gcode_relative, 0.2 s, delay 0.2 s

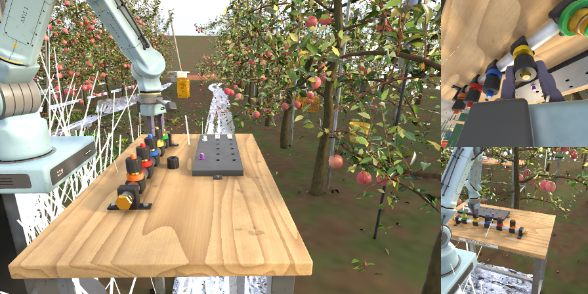R 443 33 943, 0 0 -100, 48 88 0, 32. Camera 638 -800 1155, 1 95 -30, 100 -1 0

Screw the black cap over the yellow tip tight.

G91 G1 X-3.2 Y6.1 Z-0.1 A0.0 B0.0 C-24.3 S22.5
